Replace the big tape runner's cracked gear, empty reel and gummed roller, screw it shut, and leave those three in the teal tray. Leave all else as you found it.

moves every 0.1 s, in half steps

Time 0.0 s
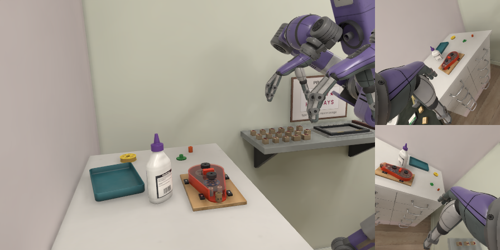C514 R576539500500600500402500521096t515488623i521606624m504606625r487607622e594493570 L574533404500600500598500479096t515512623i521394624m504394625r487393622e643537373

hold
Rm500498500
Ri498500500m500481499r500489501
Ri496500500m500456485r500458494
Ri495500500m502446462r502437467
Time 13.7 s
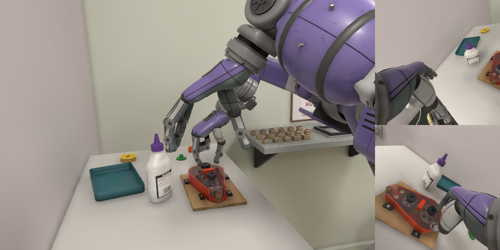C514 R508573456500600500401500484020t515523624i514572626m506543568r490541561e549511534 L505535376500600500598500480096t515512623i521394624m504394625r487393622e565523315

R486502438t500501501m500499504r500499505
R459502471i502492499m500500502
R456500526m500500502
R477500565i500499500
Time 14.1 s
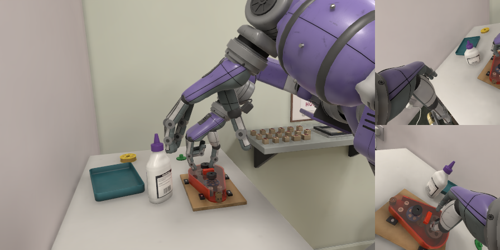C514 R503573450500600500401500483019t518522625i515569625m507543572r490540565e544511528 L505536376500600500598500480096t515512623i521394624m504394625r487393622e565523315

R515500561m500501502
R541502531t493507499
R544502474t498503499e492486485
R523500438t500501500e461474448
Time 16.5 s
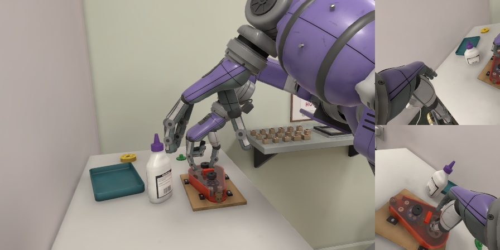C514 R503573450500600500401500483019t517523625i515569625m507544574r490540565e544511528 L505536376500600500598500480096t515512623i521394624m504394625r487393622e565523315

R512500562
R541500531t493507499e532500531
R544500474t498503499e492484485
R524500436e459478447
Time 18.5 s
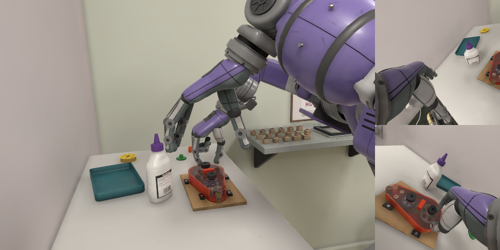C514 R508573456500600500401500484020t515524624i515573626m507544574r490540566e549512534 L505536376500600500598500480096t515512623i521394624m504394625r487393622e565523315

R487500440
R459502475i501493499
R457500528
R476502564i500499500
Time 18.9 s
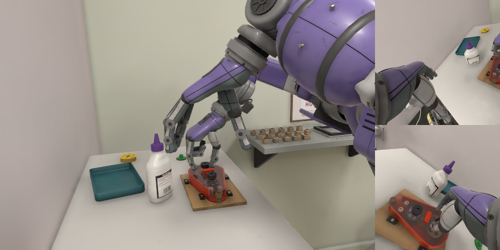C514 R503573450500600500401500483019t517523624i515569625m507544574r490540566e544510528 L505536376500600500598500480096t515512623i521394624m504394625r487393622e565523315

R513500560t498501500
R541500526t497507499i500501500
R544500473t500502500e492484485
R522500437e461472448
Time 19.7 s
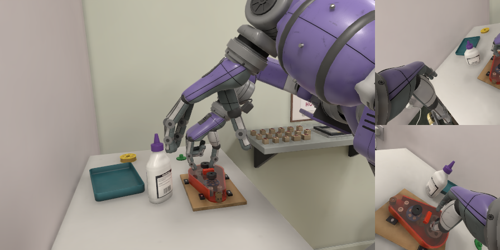C514 R503573450500600500401500483020t517522625i515570625m507544574r490540566e544510528 L505536376500600500598500480096t515512623i521394624m504394625r487393622e565523315

R516500559
R542502527t496507499
R544502474e492484485
R522498437t500501500
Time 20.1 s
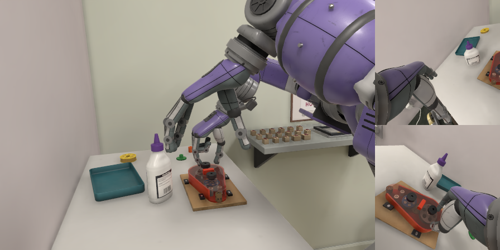C514 R508573456500600500401500484020t514524624i515573626m507544574r490540566e549511534 L505536376500600500598500480096t515512623i521394624m504394625r487393622e565523315

R485500439
R459502474t501500500i501492499
R457500528i500498500
R476500559
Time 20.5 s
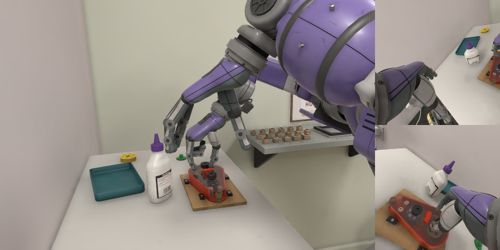C514 R503573450500600500401500483019t517523625i515569625m507544574r490540566e544510528 L505536376500600500598500480096t515512623i521394624m504394625r487393622e565523315

R503498539
R521498499t496507499
R521500479
Rt500501500
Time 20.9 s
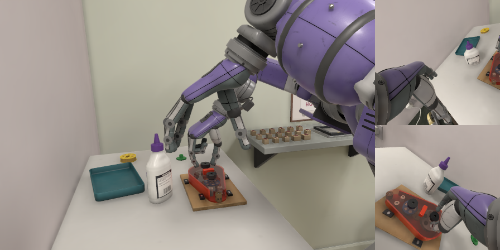C514 R505573453500600500401500483018t515524624i515570626m507544574r490540566e546511531 L505536376500600500598500480096t515512623i521394624m504394625r487393622e565523315

R503500499
hold
hold
hold
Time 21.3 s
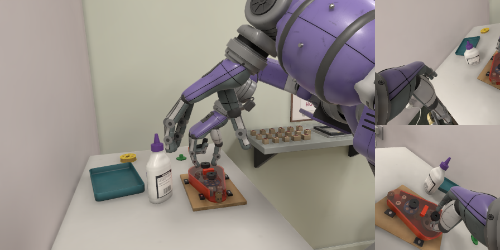C514 R506573453500600500401500484018t515524624i515570626m507544574r490540566e546511531 L505536376500600500598500480096t515512623i521394624m504394625r487393622e565523315

hold
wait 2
Rt500505500i500494500
hold
Rt500505500i500493500
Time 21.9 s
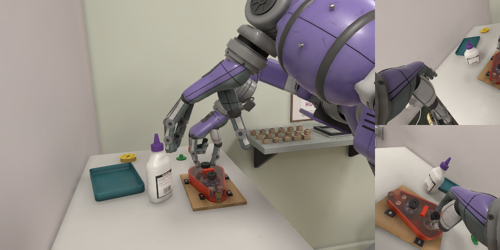C514 R506573453500600500401500484013t515527625i515566626m507544574r490540566e546511531 L505536376500600500598500480096t515512623i521394624m504394625r487393622e565523315

Rt500501499i500497499
Rt500509498i501490497m500500499r500500499
Rt502517495i503482494m500500497r500500497
Rt502522493i504478492
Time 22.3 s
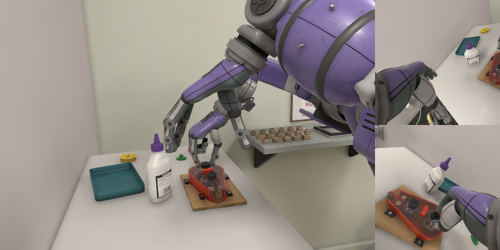C514 R506573453500600500401500484010t515529624i515564626m507544572r490541564e546511531 L505536376500600500598500480096t515512623i521394624m504394625r487393622e565523315

Rm500500497r500500497
R500498500i503478492m500500497r500500497
R500496500m500500497
R500494500m500500497r500500497
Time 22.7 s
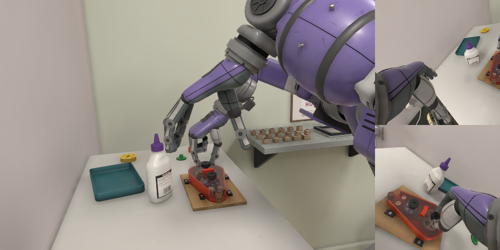C514 R506572453500600500401500483010t515529624i515564625m507544568r490541560e546511531 L505536376500600500598500480096t515512623i521394624m504394625r487393622e565523315

hold
Rm500500497r500501497
hold
Rm500500497
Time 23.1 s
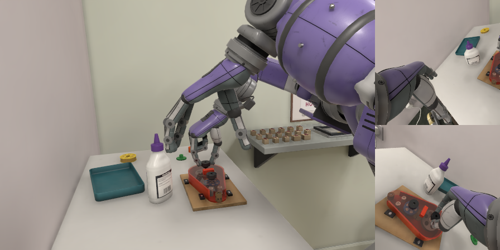C514 R506572453500600500401500484010t515529624i515564625m507544565r490541557e546511531 L505536376500600500598500480096t515512623i521394624m504394625r487393622e565523315

R500494500t502518494i503481493r500501499
R500486500t502516495i503483494m500501498
R500484500500522500500t502515496i503484495r500501499e495474482
R500490500500562500500t501514496i502486496
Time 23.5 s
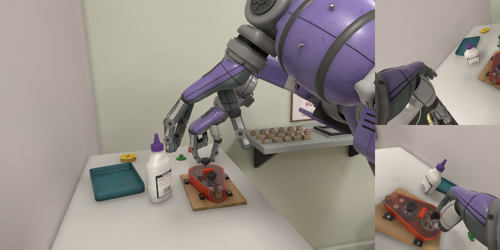C514 R506569453500600500400500494011t515529624i516564625m507545563r490543556e546509530 L505536376500600500598500480096t515512623i521394624m504394625r487393622e565523315

R499498497500592500500t501513496
R499500497500602500500t501513497i502487496
R498500499500606500500e455476400
R500500500502604501500t501512497
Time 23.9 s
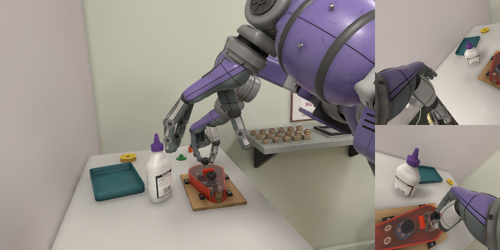C514 R505569453500600499421501562011t515528624i516564625m507545563r490543556e537503513 L505536376500600500598500480096t515512623i521394624m504394625r487393622e565523315

R497496516503590499500
R492494543503564499500
R485500573500544500500i502488497
R480514591500538500500
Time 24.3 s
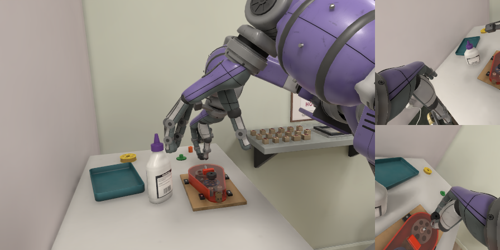C514 R503569463500600500456500590011t515528624i516564626m507545563r490543556e535503509 L505536376500600500598500480096t515512623i521394624m504394625r487393622e565523315

R479526594500536500500e518518553
R478536596500536500500i501488496
R482538587500536500500
R485542577500536500500
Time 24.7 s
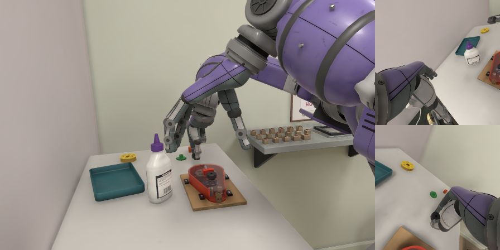C514 R499576482500600499480501598011t515528624i515564625m507545563r490543556e539508520 L505536376500600500598500480096t515512623i521394624m504394625r487393622e565523315

R489540555502530501500
R494536530502522501500
R497526512502512501500
R499518502
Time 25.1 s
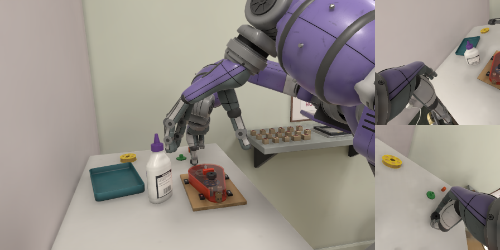C514 R498583488500600500494500600011t515528624i515564625m507545563r490543556e539513522 L505536376500600500598500480096t515512623i521394624m504394625r487393622e565523315

R500510500
hold
hold
Rt500506499i501494499
R500502500498498499500t499500500i500500501
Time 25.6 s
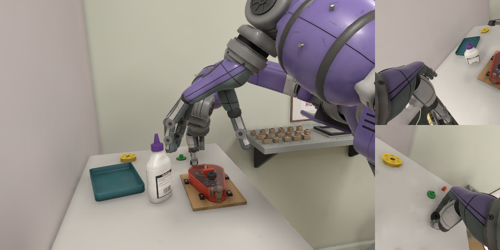C514 R498583488499600500494500600012t515528624i515564626m507545563r490543556e538514522 L505536376500600500598500480096t515512623i521394624m504394625r487393622e565523315

Rt500499500i500501500
R500502500500502500500t500498500i500501500
Rt500498500i500502499
R498498499t500497500i500503500
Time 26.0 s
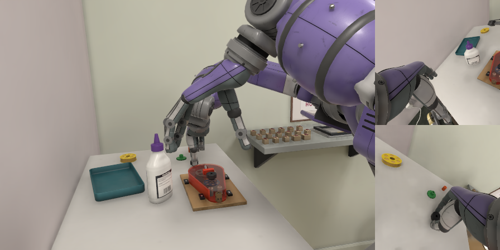C514 R498584488500600500494500600015t515526624i515567625m507545563r490543556e538514522 L505536376500600500598500480096t515512623i521394624m504394625r487393622e565523315

R498480499t500496500i500505500m500499504r500499504
R502462492500502500500i500504500m500499506r500498506
R509454462500514500500m499500506r500497507e492462465
R514454429500526500500m499500506r500499505e479450430
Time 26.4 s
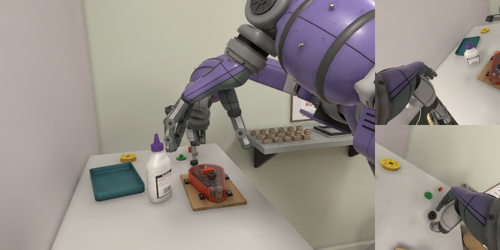C514 R499576483499600500501500600021t515522624i515571626m506544569r490540563e538510519 L505536376500600500598500480096t515512623i521394624m504394625r487393622e565523315

R517458406501532498500m500500505r500500504e472460415
R520466399501532498500m500499504e473466405
R521472397500532500500m500500502e479468401
R522476395500532500500r500500501e483478403
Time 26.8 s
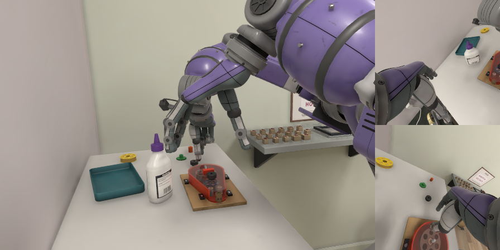C514 R503570465500600500521500598021t515522624i515572626m506543574r490540565e533502501 L505536376500600500598500480096t515512623i521394624m504394625r487393622e565523315

R522480391498534499500e484492405
R521486392498534499500
R520498399500534500500
R519510411500530500500
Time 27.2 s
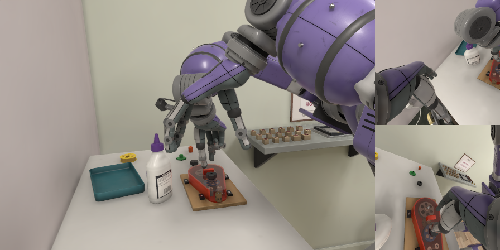C514 R508568441500600501546499589021t515522624i515572626m506543574r490540566e530502481 L505536376500600500598500480096t515512623i521394624m504394625r487393622e565523315

R512522444498520499500
R503530479
R500528500
R499518502
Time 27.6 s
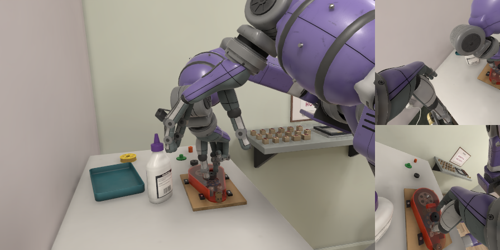C514 R509573436500600500552500586021t515522624i515572626m506543574r490540566e528506475 L505536376500600500598500480096t515512623i521394624m504394625r487393622e565523315

R500508500
hold
hold
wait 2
Rt500503500i500497500
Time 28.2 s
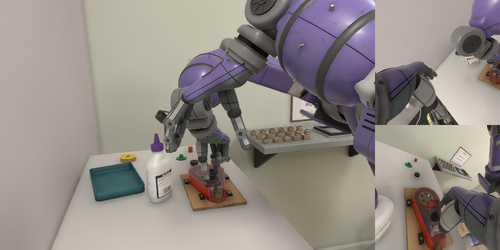C514 R509573436500600500551500586021t515522624i515572626m506543574r490540566e528506475 L505536376500600500598500480096t515512623i521394624m504394625r487393622e565523315

Rt500505500i500495500
Rt500505500i500495500
Rt500505500i500494500
Rt500505500i500494500
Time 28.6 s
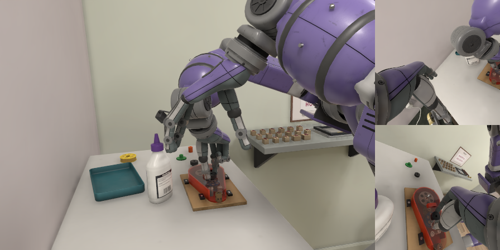C514 R509573436500600500551500586012t515528625i515566626m506544574r490540566e528506475 L505536376500600500598500480096t515512623i521394624m504394625r487393622e565523315

Rt500501500i500498500
Rt501514496i502485495m500500499r500500499
Rt503528489i505472488m500500497r500500497
R500502500500498500500t504538482i507463481
R500500500500488500500m500500497r500500497
R500500500500470500500t504537482i507463481m500500497r500500497
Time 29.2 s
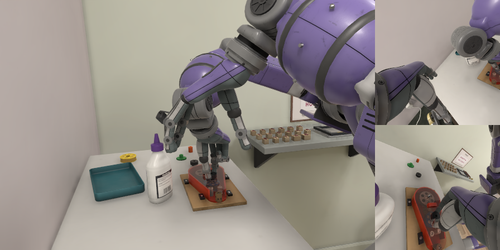C514 R509573436500600500549500587009t515530624i515564625m506544571r490540563e528506475 L505536376500600500598500480096t515512623i521394624m504394625r487393622e565523315

R500500500500438500500m500500497e509480500
R500500500499408502500i507463481m500500497r500500497
R500500500499390502500
R500500500500388500500m500500497r500501497
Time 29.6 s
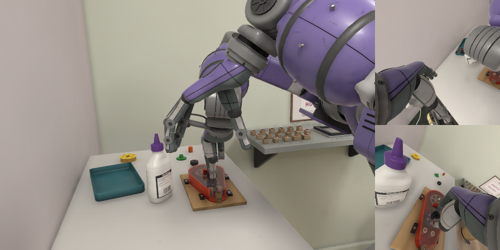C514 R509573436500600500483500599009t515530624i515564625m506544567r490540559e530502478 L505536376500600500598500480096t515512623i521394624m504394625r487393622e565523315

R500500500500390500500e513474546
R500500500500390500500t505537483m500500497r500501498
R500500500500392500500
R500500500500390500500e516494586
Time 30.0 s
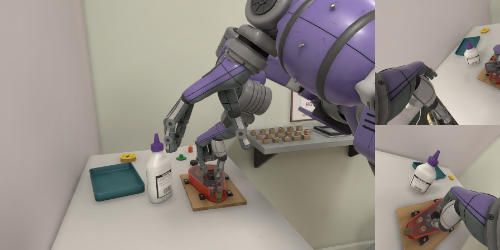C514 R509573436500600500418500558009t515530624i515564625m507544564r490542557e532498489 L505536376500600500598500480096t515512623i521394624m504394625r487393622e565523315

R500500500500390500500m500501499r500501499
R500500500500396500500
R500500500500432500500
hold
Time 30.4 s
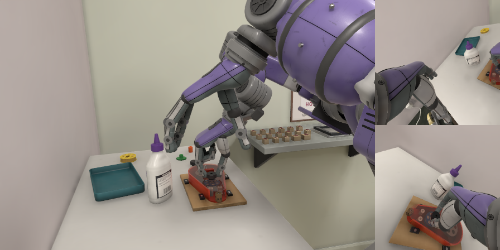C514 R509573436499600500400499502009t515530624i515564625m507545563r490543556e536500507 L505536376500600500598500480096t515512623i521394624m504394625r487393622e565523315

hold
hold
R500500500498500499500t503529488i505471487
R500500500498498499500t501510497i502489497
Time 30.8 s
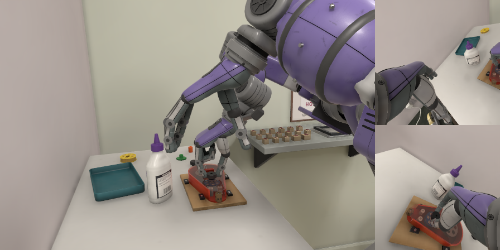C514 R509573436500600500400500502009t515530624i516564625m507545563r490543556e536500507 L505536376500600500598500480096t515512623i521394624m504394625r487393622e565523315

Rt500499500i499500500
R497500501500502500500t501499500i499501500
R488500516t501499500i500501500
R481498531t501499500i500502500e505524536
